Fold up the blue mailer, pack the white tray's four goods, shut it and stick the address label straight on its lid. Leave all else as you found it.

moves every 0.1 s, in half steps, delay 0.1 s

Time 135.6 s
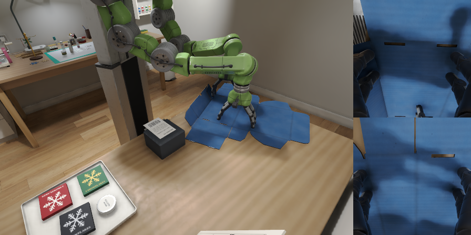C536 R561640423500600500411500546126t518426646i518575646m482574646r482426646e486571439 L558637471495599490589500454112t518564647i518436646m482439647r482564647e501585524

Rt500504502 L558454519505484497500t500488500i500513500m500511500r500488500
L569438529505476497500t500490500i500513500m500512500r500488500
L561438540506472499500t500494500i500512500m500511500r500488500
Rm500491504 L547444544504466498500t500496500i500513494m500511496r500488497
L537452546504464498500t500496500i500512490m500512491r500488492
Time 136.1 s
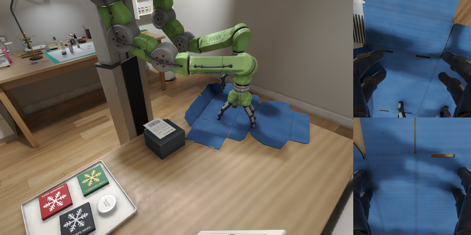C536 R561640423500600500411500546126t518426647i518574646m482574646r482426646e485571439 L570626477498600493595500469084t518551647i518451646m482451647r482550647e508580522

Ri500490504m500490504r500506503 L528466535504462503500t500493500i500513486m500513486r500487487
Rr500505502 L522484518503462505500t500492495i500510489m500511488r500488487
L517498503501464506500t500491491i500503494m500503493r500496493
Rm500490503 L516506497502464508500t500491488i500502498m500503497r500497496
L513508494500464509500t500489489m500498500r500502500
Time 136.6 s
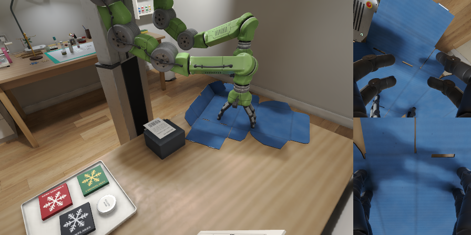C536 R561640423500600500411500546126t518426647i518574647m482574647r482426647e486571439 L577619484497600494600503502055t518540642i518470631m482469632r482531632e513577522

L514508493499462507500t500491498i500508497m500506497r500494497
L514510493501462506500t500504504i500501500m500502500r500499500
L514508493501464506500t500503501m500501500r500499500
Rr500506502 L513508494499464507500t500499495
L513508494499464507500t500495494i500499500m500501500r500499500
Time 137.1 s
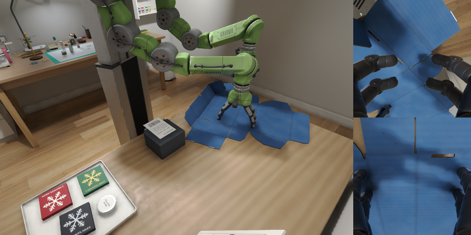C536 R561640423500600500411500546126t518426647i518574647m482574647r482426647e486571439 L581621483492599493593510535046t518535637i518472630m482471630r482529630e519577520

Ri500491503 L513510494500464509500t500492496i500511496m500512496r500488496
Rt500504501 L514510493499464507500t500502500i500499500m500499500r500501500
L518514491499462507500t500500499i500497501m500497501r500503501
L520520491499462507500t500501500
R492522502 L525534488496462506500
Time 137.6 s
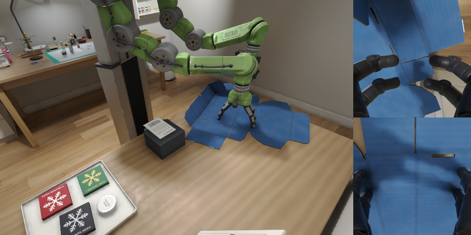C536 R561640423500600500411500546126t519426647i518574647m482574646r482426647e486571439 L585624481488599489575516564041t518530631i518473630m482473630r482527630e523578519

L531544485495464503500
L534552484495464503500
Rt499504501 L534552484495464503500
L525536488496474500500
L511514495
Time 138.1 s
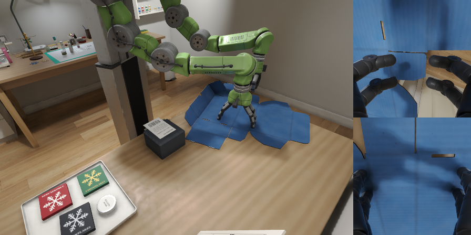C536 R561640423500600500411500546126t519426646i518574647m482574646r482426647e486571439 L592636477488598481549522584042t518529631i518471631m482471631r482529631e529578518

Rr500505502 L502502499
hold
hold
Rt500503502
Rm500490504
L502500499
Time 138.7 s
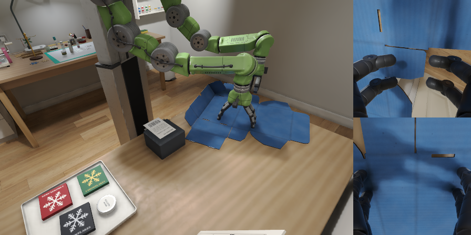C536 R561640423500600500411500546126t518426647i518574647m482574646r482426646e486571439 L594637477490597480545523586042t518529631i518471631m482471631r482529631e529578518

hold
hold
hold
L504526498490500507500
L507548497479502512500
Rm500490503 L502544490480502509500
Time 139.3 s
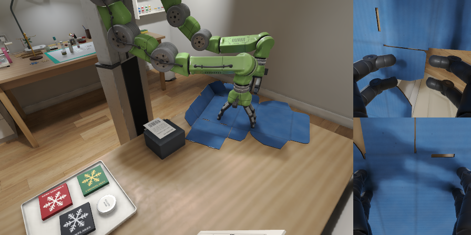C536 R561640423500600500411500546126t518426647i518574647m482574647r482426647e486571439 L594639476488597478545525586042t518529631i518471631m482471631r482529631e531578519

L494526483488500503500
L487506477498500501500
Rt500503501 L487488477504500498500
L491470480506500495500
L491460482511500495500
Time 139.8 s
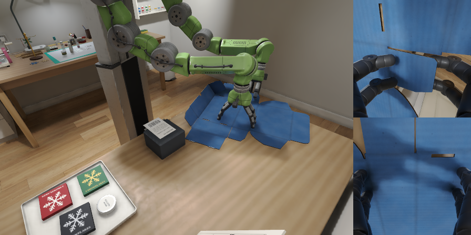C536 R561640423500600500411500546126t518426647i518574647m482574647r482426647e485571439 L593644472484594471544533583042t518529631i518471631m482471631r482529631e532578518

Ri500491504 L488452475514500493500
Rr500506502 L484450466514500493500t500500499
L478456457509500496500
Rm500490503 L475464452
L472476447r500499499
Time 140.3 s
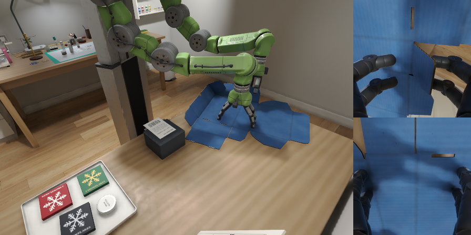C536 R561640423500600500411500546126t518426647i518574647m482574647r482426647e486571439 L589632464490597480546523586043t518530630i518471631m482471631r482530631e528577514

Rt500503500i500491503 L471488443t500499500
L470504441
Ri500492502 L472518445
L473534453
Rm500491503 L477542460502500499500r500500501
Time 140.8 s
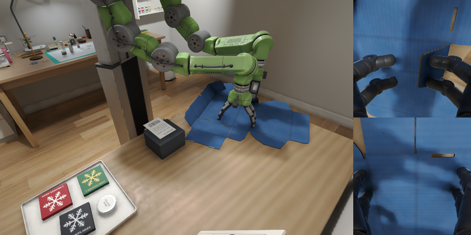C536 R561640423500600500411500546126t519426646i518574647m482573647r482426646e486571439 L581632450489597480546522586043t518529631i518471631m482471631r482529630e526576508

L484544470510500493500t500499500
Rt500503502 L488540479517500490500
L495526489512500492500
hold
Lt500501500
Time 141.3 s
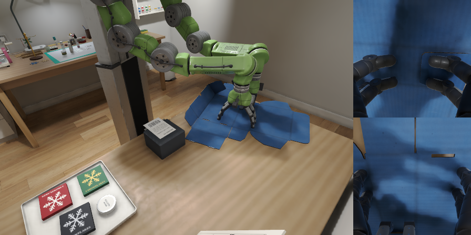C536 R561640423500600500411500546126t518426647i518574646m482573647r482426646e485571439 L578641444494599489547512588042t518529630i518471631m482471631r482529630e525576502

L500500500500500500500
Ri500492503m500492503
L502494504r500501500
L511466523495500503500
Rt500502501 L520432546493500503500
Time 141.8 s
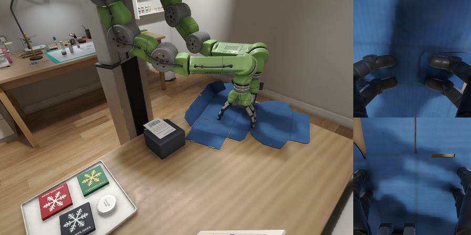C536 R561640423500600500411500546126t518426647i518574646m482574646r482426647e486571439 L578640445494599489547513588043t518529630i518471631m482471631r482529631e524576502

L510418553499500503500
R492516502t500504501i500492502m500492502 L491422546508500498500t500502500i500497500m500497500r500503500
R487480502500500500500t500505500i500493500m500493500r500506500 L454450533514500496500t500506505i500492507m500491507r500508507
R481440498500502500500i500495500m500495500r500505500 L420480522514500496500t500510512i500487515m500486515r500513515
R461418488500502500500t500504499i500497499m500497499r500504499 L399502519514500496500t500515515i500486514m500485514r500514514
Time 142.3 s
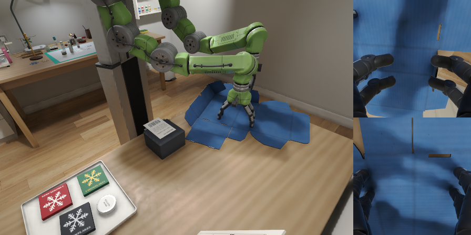C536 R560638423500600500411500546122t519430647i518568647m482567647r482431647e485571439 L575624456496600491547510588053t518534634i518465635m482465635r482535635e521578508

R434424478501502502500t500503500i500497500m500497500r500504500e454482497 L396510518513500494500i500490508m500490508r500510508e460516514
R416438471502500504500t500503500i500497500m500497500 L414520514511500495500e448526520
R409446468503500505500t500500501 L439528511507500497500
R403466477503500507500t500512503i500479503m500479503r500520503 L469536506
R402478489502500510500t500501500i500499500m500499500r500501500 L492538502
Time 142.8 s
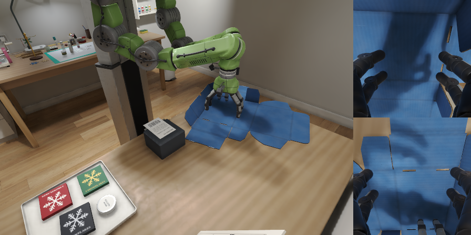C536 R541620417499600501412498547114t519434647i518564647m482564647r482436647e471569439 L554628460500600499547500588079t518547647i518452646m482452646r482548646e505585515

R394494501503500512500t500506500i500491501m500491501r500508501 L498540501
R396508509504500509500t500496498i500510498m500510498r500491498 L499538503
R414530510 L496536502
R440550504499500503500 L498534501
R479574492496500495500i500503499 L500532500
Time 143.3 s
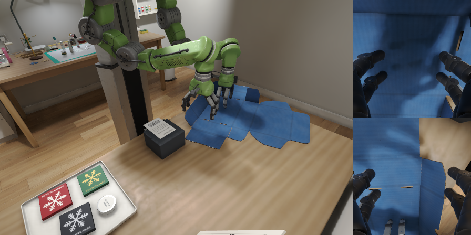C536 R518622417494600504412493547108t519438647i518561647m482561647r482439648e451570444 L554637460499600500547500588079t518547647i518452646m482452646r482548646e504587516

R509584487492500488500t500499500 L501530502
R515556489495500489500 L499524503t500501500
R509522496
Rm500498500 Li500499501r500498501
R504502500499500498500
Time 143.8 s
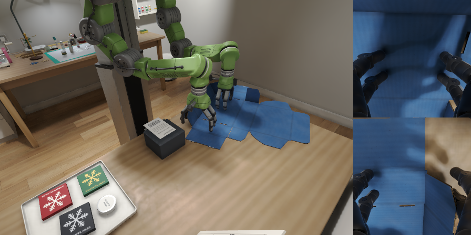C536 R517636415500600500412500547113t519436647i518564647m482565646r482436647e447577446 L554640459500600499547500588079t518548647i518453646m482453646r482549646e504588516

Lm500499501r500497502
hold
R502500499m500499501 Li500499502r500496502
Li500498502
R513502490
R533506476
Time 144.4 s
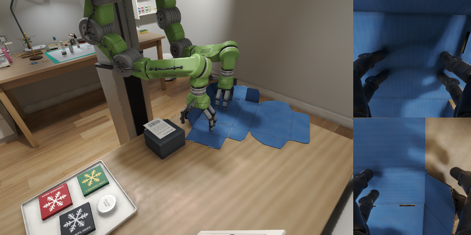C536 R517636415501600500412501547113t519436647i518564647m482564647r482436647e447577446 L554640459501600499547501588079t518548647i518453646m482453647r482549646e504588516

R547504469m500499500 Lr500495501
R554494470502500499500 Lm500499500
R557486480504500498500
R558484492505500497500
R558486510 Li500497501r500494502
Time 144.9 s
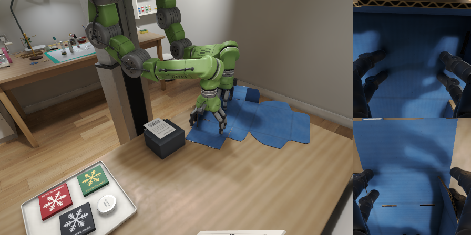C536 R527636409501600501412500547113t519436647i518564647m482564647r482436647e458576440 L554640459500600499547501588079t518548647i518453647m482452647r482549646e504588516

R554488525504500498500
R543492539504500498500
R530498550505502497500
R516504557505502497500
R504510560505500497500 Lr500493502
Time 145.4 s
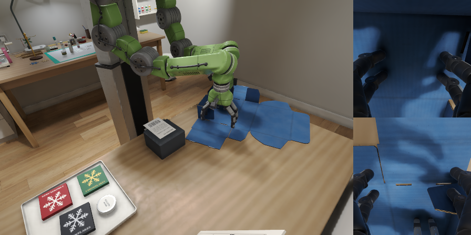C536 R540633417503600505411500547113t519436647i518564647m482565646r482436647e466575439 L554640459501600499547500588079t518548647i518453647m482452647r482549647e504588516

R492516557505500497500m500499500
R485524552505500497500 Li500497501
R485524538 Lr500493501
R493514519m500501500 Li500497501
R505490487500506500500t500506500i500494500m500495500r500505500
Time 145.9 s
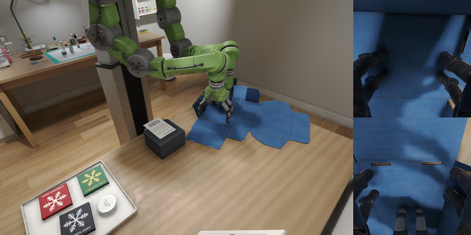C536 R538637431505600509411500546113t519436647i518564647m482562647r482436647e461578444 L554640459501600499547500588079t518548647i518453647m482452647r482548647e504588516

R516462450496514502500t500511500i500489500m500491500r500510500e522476485 Lr500493501e497506504
R519442427495522503500t500511500i500488500m500489500r500511500 Li500497501m500500499
R509440425495528504500t500508500i500488500m500489500r500511500 Lr500493501
R497444433497532504500t500505500i500488498m500489497r500511500
R487448440497534504500t500505499i500488493m500489492r500511495
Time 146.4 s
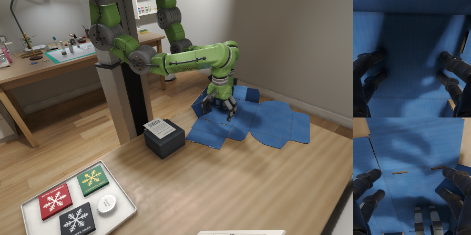C536 R539627419505600506419500559088t519448647i518551647m482550647r482448647e465573440 L554640459501600499547500588080t518548647i518452646m482452646r482548646e504588516

R488462451499536503500t500506500i500487488m500488487r500512491 Lm500500501
R494480465502538504500t500508497i500488487m500489487r500512485
R505496478505538506500t500509493i500495493m500496493r500511488 Lr500492502
R514506487507538506500t500509490i500497495m500497496r500503493
R515510490507538506500t500511487i500497498m500498498r500503498 Lm500501500
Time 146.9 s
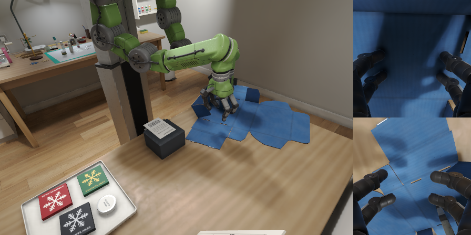C536 R537618408504600505440499580059t518457645i518532633m482532633r482466635e467570436 L554640459500600499547501588080t518548647i518452646m482452647r482548646e504588516

R515510490506536504500t500510495m500496498r500502499
R515510490506536504500t500508500i500487495m500486495r500514495
R515510490506536504500t500496501i500499500m500499500r500501500 Lr500492501
R515510490507538506500t500498496
R515510490507538506500t500500495
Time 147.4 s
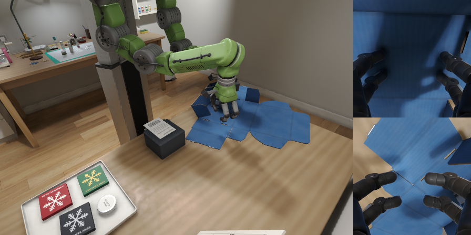C536 R540621406502599510470491595036t519472635i518524629m482523628r482476628e472570433 L554640459501600499547500588080t518548647i518452646m482452647r482548647e504588516

R514510491506536504500m500503501
R514510491506536504500
R517514490506536504500i500501500 Lm500501500
R521520488505536502500 Lr500491501
R524532484505538502500
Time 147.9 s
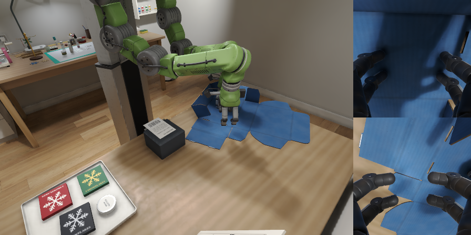C536 R544623404502599516508484598042t518471630i518529631m482529631r482471631e476571430 L554640459501600499547500588080t518548647i518452646m482452647r482548646e504588516

R529544482506538499500
R534552479505538497500
R536554478505538496500 Lm500502500
R527544483505530496500
R515522490 Li500498501
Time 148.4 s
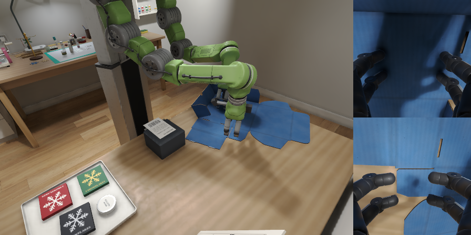C536 R552634399508598519540479589042t519471630i518529631m482529631r482471631e480573426 L554640459500600499547500588080t518548647i518452646m482452647r482548646e504588516

hold
Lr500491502
R500502500
hold
hold
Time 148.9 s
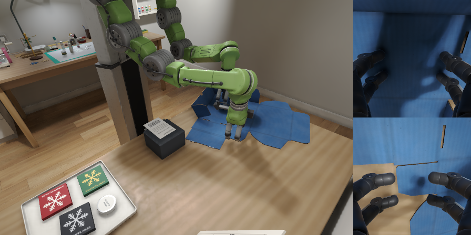C536 R554637398511597520545477586042t519471630i518529631m482529631r482471631e481574425 L554640459501600499547500588080t518548647i518452646m482453647r482548646e504588516

R504504498
R505506497 Lr500490501
Lm500500499
hold
hold
R502514499 Lm500499500
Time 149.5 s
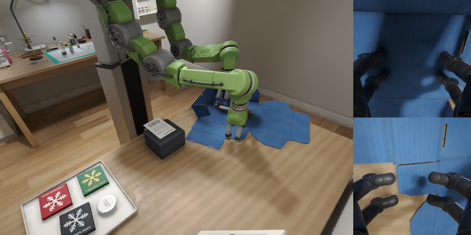C536 R554637398511597520545477586042t519471630i518529631m482529631r482471631e481574425 L554640459501600499547500588080t518548647i518452646m482453646r482548647e504588516

R504524498 Lm500499501
R503530496
R504526498
R504520505
R509508509
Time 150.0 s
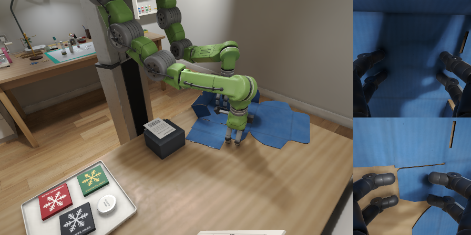C536 R554643398511597520545477586042t519471630i518529631m482529631r482471631e482574424 L554640459501600500547500588080t518548647i518452646m482452647r482548647e504588516

R508504512t500500501 Li500499502
R508504512
R507504510
hold
R504500509i500495498m500495498r500506498 Li500498501
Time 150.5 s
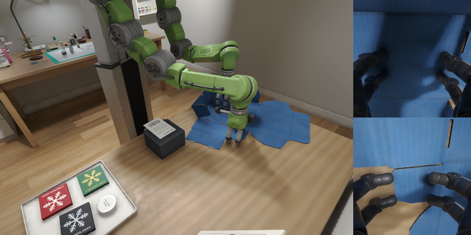C536 R555643399511598519546478586045t519468631i518529631m482529631r482469631e482574425 L554640459500600499547500588079t518548647i518453647m482452647r482549647e504588516

R504492509t500503500i500494498m500494498r500507498 Lr500489501
R507488510t500504499
R506484513i500496499m500497499r500508497 Li500497501r500488501
R509474518t500506498i500497499m500497499r500509497
R513464527i500497499m500497499r500510496
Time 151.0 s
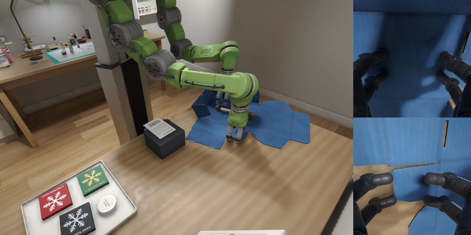C536 R556640400511598519545478586040t518468631i518523629m482523629r482469631e482574425 L554640459500600499546500589079t518548647i518453647m482452647r482549647e504588516

R519458540 Lr500487501
R524460551t500504500i500502501m500502501r500507498 Li500496501
R529468561
R533482569 Li500495501
R533500570t500504502m500502501r500505501 Lr500486500
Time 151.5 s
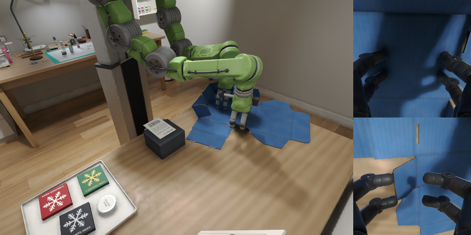C536 R560628407512598518545479586036t518470628i518522629m482522629r482471628e484572428 L554640459501600499546500589079t518548647i518453646m482452647r482549647e504588516

R532516567t500501502i500502500m500502500r500501502
R528534560t500498503i500503501m500503501r500498503
R525544552503500501500t500495503i500503501m500503501r500495503
R526542545t500496501i500505501m500504501r500494502 Lm500501500r500489501
R521546539500500500500r500495502
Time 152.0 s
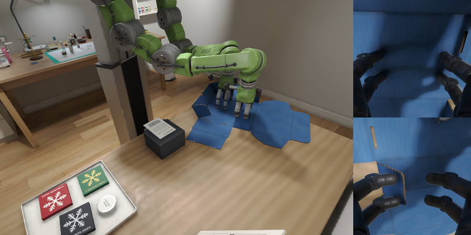C536 R568631423510598519545478586036t518473630i518525630m482526630r482474629e488572434 L555640460500600499546501589081t518547647i518451646m482452647r482546646e504588516

R515548528491500504500t500499501r500496502 Li500498501m500501500
R511544519484500508500r500497501 Li500499501r500489501
R507528510485500505500
hold
Rr500500501 Lm500501500
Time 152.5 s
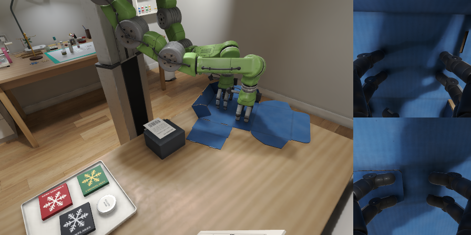C536 R571641430506599512546487588042t519471631i518529630m482528630r482469630e493571438 L555640459500600499546500589081t518548647i518451646m482452647r482547646e504588516

Lt500500499
R497500495502500499500 Lr500489501
R491476476503500492500r500501501 Lr500489502
R485452450500500482500 Lt500500501i500499502
R483454431491500480500 Lt500500501r500490502
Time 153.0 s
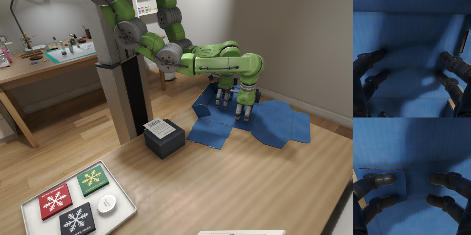C536 R570638427510599510546486588042t519471631i518529630m482528630r482470631e491572438 L555640459501600499546500589080t518548646i518452646m482453647r482547646e504588516

R484470424482500484500r500501500
R494490427477502489500 Li500499501
R507502435476504491500 Lm500499500
R522508448480504494500 Lr500489501
R528508460483502497500
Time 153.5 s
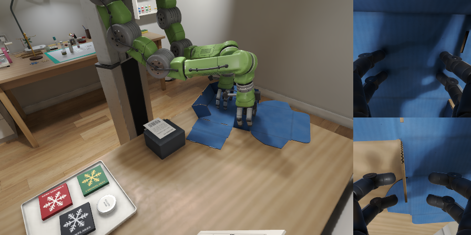C536 R569632409522597494546495589042t519471631i518529630m482528630r482471631e482576436 L554640459501600499546500589080t518548647i518452647m482453647r482548647e504588516

R521504479490502498500 L497526504501502502500
hold
R502502499 Lr500490501
Rt500503500i500498501m500498501r500503500
Rt500505500i500496501m500495501r500506500
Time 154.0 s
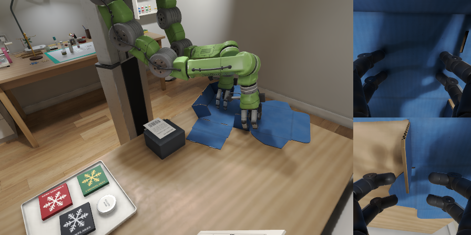C536 R572633405523596488547500588042t519471631i518529630m482528630r482471631e485575435 L555640459501600499547500589080t518548647i518452647m482452647r482547647e504588516

Ri500495500m500495500r500506499
Rt500503500i500495500m500495500r500506500
Rt500502500i500495500m500495500r500505500 Li500500501
Rt500502500i500495500m500495500r500505500 Lr500491500
Rt500503500i500495500m500495500r500505500
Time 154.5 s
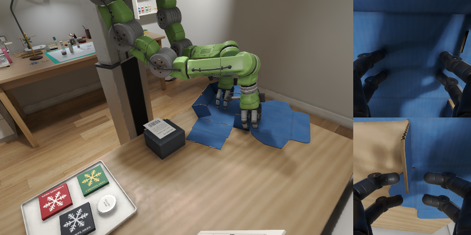C536 R572633405523596488547500588030t519477631i518523631m482521631r482479631e484575435 L555640459501600499547500589080t518548647i518452647m482452647r482547647e504588516

Rt500503500i500495500m500495500r500505500
Rt500504500i500495500m500495500r500505500
Rt500504500i500495500m500495500r500505500
Rt500504500i500495500m500495500r500505500
Rt500504500i500495500m500495500r500505500
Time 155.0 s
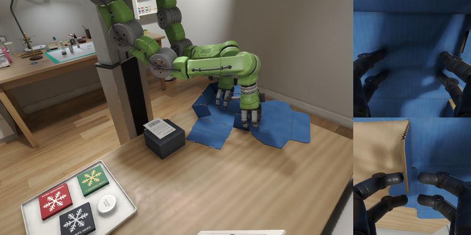C536 R572633405523596488547500588017t519482631i518515631m482514631r482486631e484575435 L555640459500600499547501589080t518548647i518452646m482452647r482548646e504588516

Rt500504500i500495500m500495500r500505500 Lm500501500r500490501
Rt500505500i500495500m500495500r500505500
Rt500505500i500495500m500495500r500505500 Lt500499499
Rt500505500i500495500m500495500r500505500
Rt500505500i500495500
